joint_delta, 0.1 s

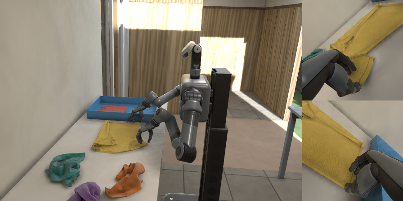R joints -4 73 -32 139 17 -63 67, 441 -243 841, 0 0 -100, 100 -1 0, 32, tips 17 22 123, 26 71 125, 6 72 124, -15 72 121. L joints 3 43 -63 144 -15 -93 70, 344 80 840, 0 0 -100, -100 1 0, 32, tips 17 -23 123, 26 -71 125, 6 -71 125, -15 -72 121. Torso joints 630. Base. Camera 187 1628 1605, 8 -95 -30, -100 -9 3

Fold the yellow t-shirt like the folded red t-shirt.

R500497497497497501499499t500500500i500500500m500500500r500500500 L499501499497500503501499t500500500i500500500m500500500r500500500 B500500500
